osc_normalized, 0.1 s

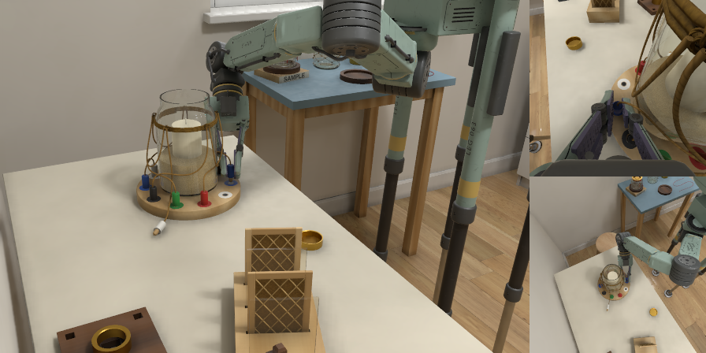R 643 45 51, 20 68 -71, 95 -30 -2, 13. Base. Camera 965 988 522, -35 -83 -44, -93 38 2

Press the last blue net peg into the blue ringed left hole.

[-0.001, 0.005, -0.003, 0.007, -0.008, -0.051, 0.89, 0.000, 0.000, 0.000]
